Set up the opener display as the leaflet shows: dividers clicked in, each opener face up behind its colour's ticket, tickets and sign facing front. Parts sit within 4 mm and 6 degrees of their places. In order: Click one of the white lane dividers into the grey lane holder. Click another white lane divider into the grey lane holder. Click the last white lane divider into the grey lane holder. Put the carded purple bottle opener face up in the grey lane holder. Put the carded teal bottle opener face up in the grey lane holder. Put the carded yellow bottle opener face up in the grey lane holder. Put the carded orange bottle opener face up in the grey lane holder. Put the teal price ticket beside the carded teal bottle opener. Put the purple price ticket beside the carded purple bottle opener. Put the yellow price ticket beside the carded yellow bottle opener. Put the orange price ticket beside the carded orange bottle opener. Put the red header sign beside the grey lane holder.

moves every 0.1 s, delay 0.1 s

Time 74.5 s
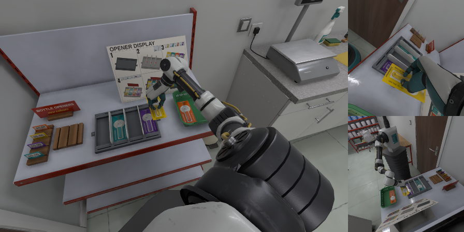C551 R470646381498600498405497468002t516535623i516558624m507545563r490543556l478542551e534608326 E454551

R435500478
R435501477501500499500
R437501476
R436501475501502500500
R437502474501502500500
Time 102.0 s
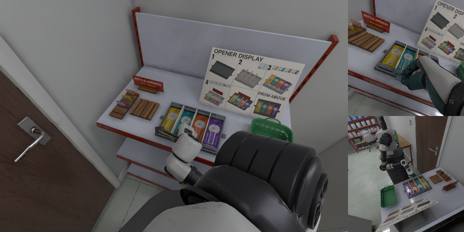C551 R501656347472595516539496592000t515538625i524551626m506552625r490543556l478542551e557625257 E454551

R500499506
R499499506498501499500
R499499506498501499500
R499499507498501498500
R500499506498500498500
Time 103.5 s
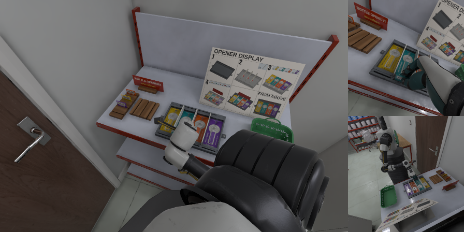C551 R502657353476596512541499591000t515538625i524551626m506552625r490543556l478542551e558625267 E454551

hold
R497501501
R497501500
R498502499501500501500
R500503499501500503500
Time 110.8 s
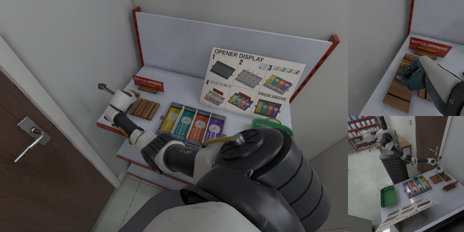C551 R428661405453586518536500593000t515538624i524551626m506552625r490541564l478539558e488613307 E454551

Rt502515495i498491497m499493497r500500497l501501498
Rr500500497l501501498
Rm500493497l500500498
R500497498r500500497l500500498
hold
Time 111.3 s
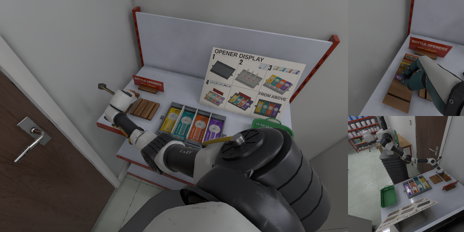C551 R428661405453586518536500593000t515538624i524551626m507552626r490540560l479540554e488613307 E454551

Rr500501497l500501498
hold
hold
R500490498r500501498l500501499
R500481498
R500469498
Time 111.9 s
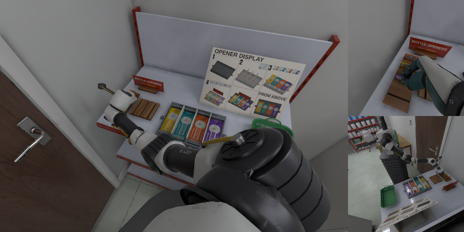C551 R428660405453586518536500593000t515538624i524551626m507552625r490541557l478541552e488613307 E454551

R502462497
R513462491502499498500
R526469483505499497500
R538477475507500498500
R541482473508500499500
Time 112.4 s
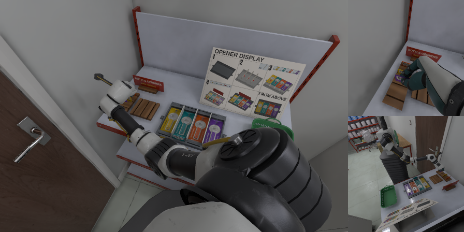C551 R434643401455587521535495593000t515538624i524550626m507552626r490542556l478542551e495620301 E454551

R534488478506500500500
R522491486504500501500
R511495493
hold
R500499499
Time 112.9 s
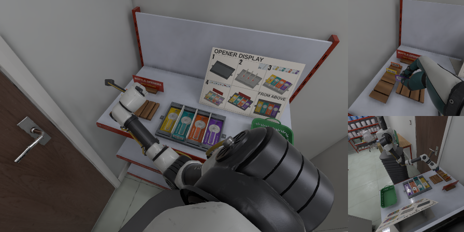C551 R446638394454584528536489593000t515538624i524550626m507552626r490542556l478542551e504626294 E454551

hold
hold
B498500496
B492502483
B484505465
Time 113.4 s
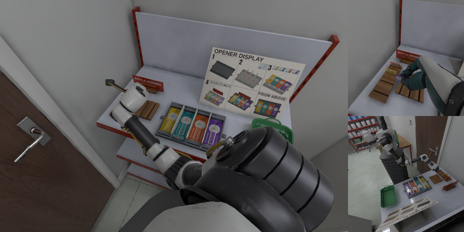C551 R447639393454585528536489593000t515538624i524550626m507552626r490542556l478542551e506626293 E454551

B477507450
B474508442
Ri498493497m499493496r499501500 B473508441
B476508447
B483506461
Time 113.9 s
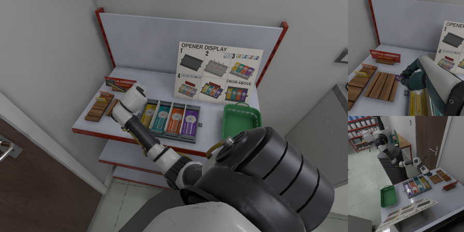C551 R446638393454584528535489593000t515538624i525550626m507552625r490542556l478542551e505626294 E454551

B492503480
hold
hold
hold
hold
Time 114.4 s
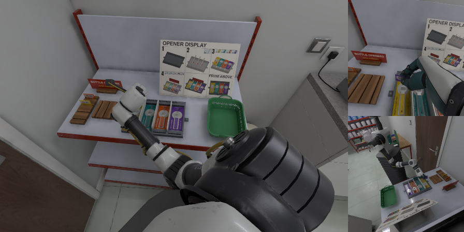C551 R446639394454585528535489593000t515538624i525551626m507552625r489543556l478542551e504625295 E454551

hold
hold
hold
hold
hold
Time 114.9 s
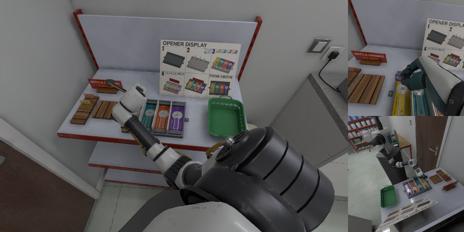C551 R446639394454584528536489593000t515538624i525551626m507552625r489543556l478542551e504626295 E454551

hold
R505497494501499500500
R512496487502499501500t502516494i497493498
R525498476502498501500
R536501467503496501500
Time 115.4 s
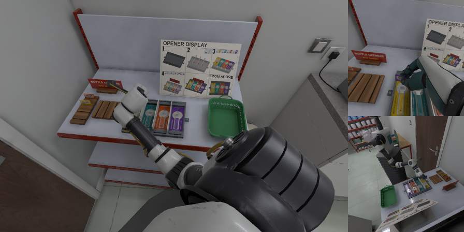C551 R448638392454584528535488593000t515538624i525551626m507552625r489543556l478542551e507627292 E454551

R545506461502495501500
R550509458502494501500
R551511458500494500500
R551513458498494499500
R551516459497494499500
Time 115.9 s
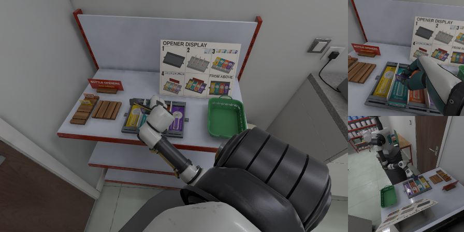C551 R470642374451583527527485595000t515539624i524551626m507552625r489543556l478542551e535631278 E454551

R550518461496494499500
R547519465494494498500
R541520470493494498500
R528518480495496498500
R515515489497498499500
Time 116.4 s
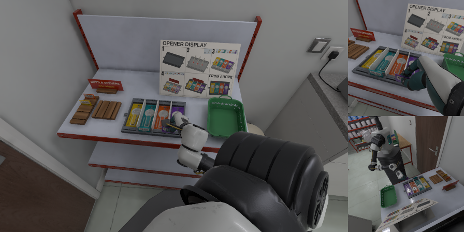C551 R495652354450586514517493598000t515539624i524551626m507552625r489543556l478542551e579611273 E454551

R505508496
R501503498499499499500
hold
hold
hold
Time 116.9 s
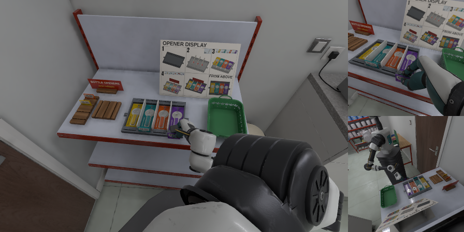C551 R498655352451586512515495599000t515539624i524551626m507552625r489543556l478542551e582609273 E454551

hold
hold
R497500502
hold
hold
R498499500
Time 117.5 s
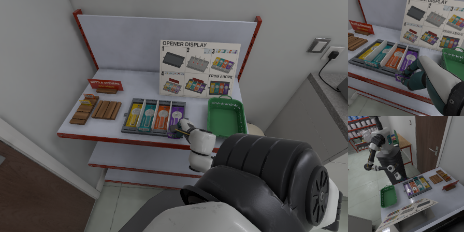C551 R498656352451586512515495599000t515539624i524551626m507552625r489543556l478542551e581609273 E454551

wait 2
R498499501
R498499503500501499500
R498499505500501498500
R498499506499500497500
R499499506499500497500
R498498506499500497500
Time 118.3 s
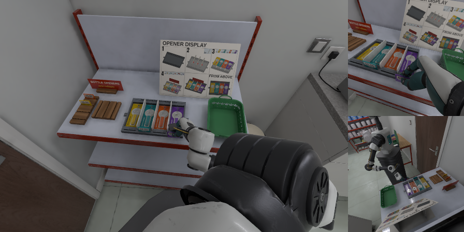C551 R498656354453587512516495599000t515539624i524551626m507552625r489543556l478542551e580610274 E454551

R499498506
R498498506500500498500
R499499506500501497500
R498499506499501497500
R498499506499500497500
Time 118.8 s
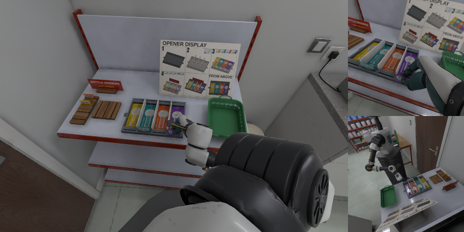C551 R498656357457590511516495599000t515539624i524551626m507552625r489543556l478542551e578612278 E454551

R498499506
R499499505
R499500502
R499501500
R498502500
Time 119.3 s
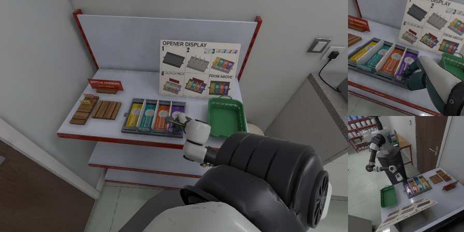C551 R498656359459590510515496599000t515539624i524551626m507552625r489543556l478542551e578611280 E454551

R498502501i498493498m498492496
R497502501
R498502501
R497502500
R497501500
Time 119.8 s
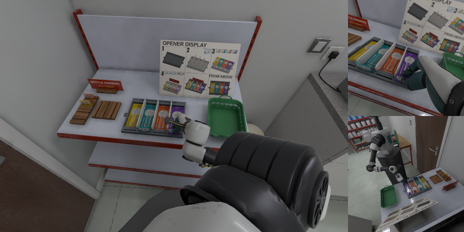C551 R498657360459590510515496599000t515538624i524551626m505552625r489543556l478542551e576613279 E454551

R498502499500500501500
R499502499500500502500
R501504499501500503500
R502504500501500505500
R502506499501500506500
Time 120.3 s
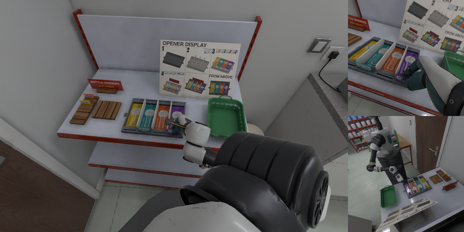C551 R498659360456589511516496599000t515538624i524551626m505552625r489543556l478542551e578612278 E454551

R501505499500500505500
R500504499500500503500
R499502500
hold
hold
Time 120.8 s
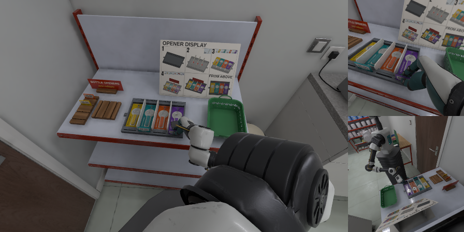C551 R499661360450586511516496599000t515538624i524551626m505552625r489543556l478542551e579611278 E454551

Rt501510497i499497499m500495498
R498499500t500502500i500499500m500499500
R498498500t500498500i500502500m500502500
Rt500497500i500505501m500504500
R498498500t500493499i499510500m500509499r500499501l500499501
Rt501491499i499513499m500510499r500499504
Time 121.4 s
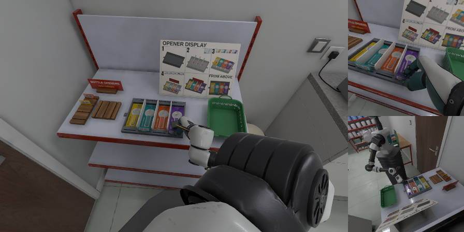C551 R499661360450586511516496599004t514535625i524554626m505555626r489543556l478542551e579611278 E454551

Rt501496500i500508499m501507500l500499503
Rr500499507l501498506
R499499500
Rr500499505l500500503
R499495500i500499500l500500502
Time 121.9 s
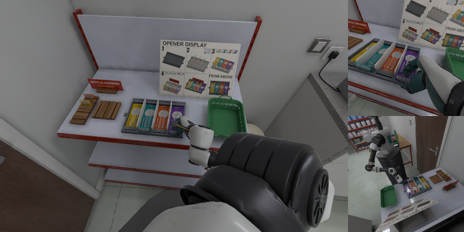C551 R499661360450586511516496599019t515530624i524564626m506563625r490541564l478539558e579610278 E454551

R498488500
R493481502501501501500
R483476506502501502500l501500501
R468477512503502504500
R451482519504502506500
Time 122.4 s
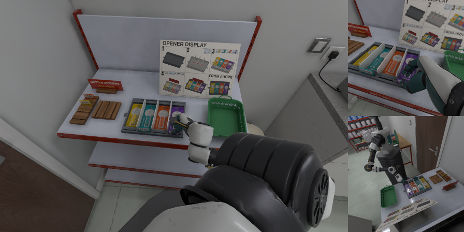C551 R496655361449585513517495598018t515530624i524563626m506563625r490540566l478539559e580610281 E454551

R440489523503502506500
R436492524503501505500
R436492524
R437493524501500502500
R437492524499499500500
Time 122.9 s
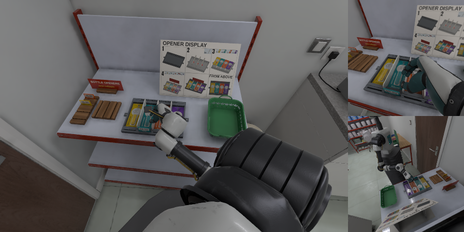C551 R466648373443580518520492598018t515530624i524563626m506563625r490540566l479539560e535631280 E454551

R438492523498498499500
R440490522498498498500
R444490520497497497500
R454491516497497496500
R468493511497498496500
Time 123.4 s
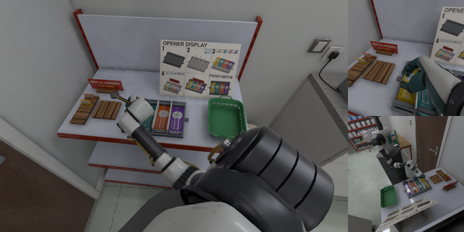C551 R437645384444582512516496599018t515530624i524563626m506563625r490540566l479539560e504627291 E454551

R483496505
R494497501499500499500
hold
hold
hold
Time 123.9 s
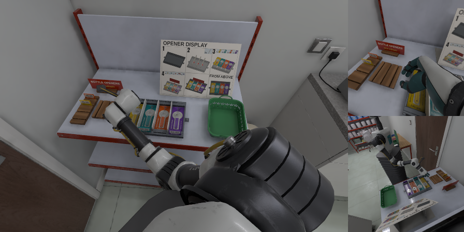C551 R431644386447584509514498599018t515530624i524563626m506563625r490540566l479539560e499624293 E454551

hold
hold
R501497498
R501497497
hold
hold
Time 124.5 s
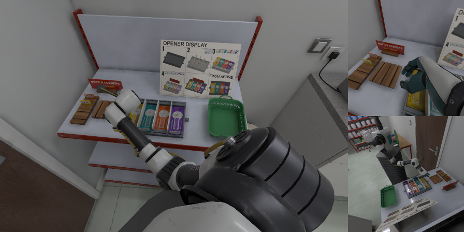C551 R431644386447584509514498599018t515530624i524563626m506563625r490540566l479539560e499624293 E454551

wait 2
B505502500
B513505500
B522509500
R496501501 B530512500
B537515500
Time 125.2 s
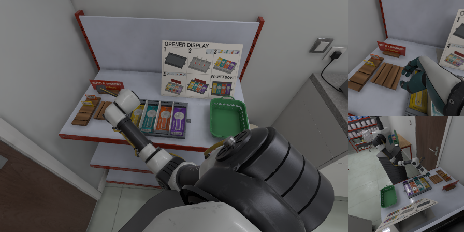C551 R430643386446584510514498599018t515530624i524563626m506563625r490540566l479539560e497624294 E454551

B541517500
B544518500
B544518500
B543517500
B539516500
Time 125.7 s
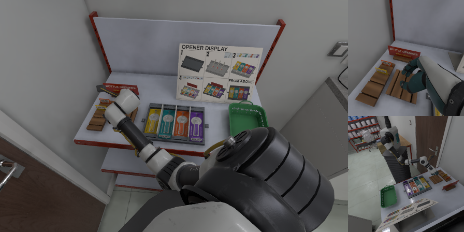C551 R431644386447584510514498599018t515530624i524563626m506563625r490540566l479539560e499624293 E454551

B533514500
B526511500
B518507500
B510503500
hold
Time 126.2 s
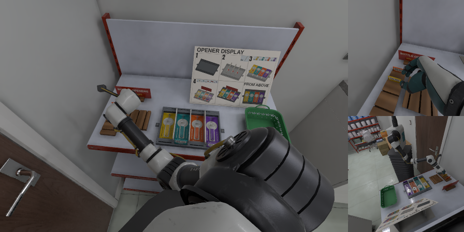C551 R433644386447584510514498599018t515530624i524563626m506563625r490540566l479539560e501625293 E454551

hold
hold
hold
hold
hold
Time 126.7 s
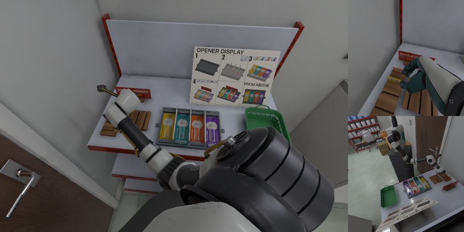C551 R431644386447584509514498599018t515530624i524563626m506563625r490540566l479539560e499624293 E454551

hold
hold
R495504501500499499500
R487510504499499498500
R477515508498498497500
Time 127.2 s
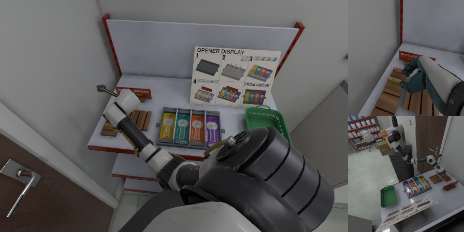C551 R431645386447584509514498599018t515530624i524563626m506563625r490540566l479539560e499624293 E454551

R473517511498498497500
R479522509
R490525504500499499500
R498523499
R501517499
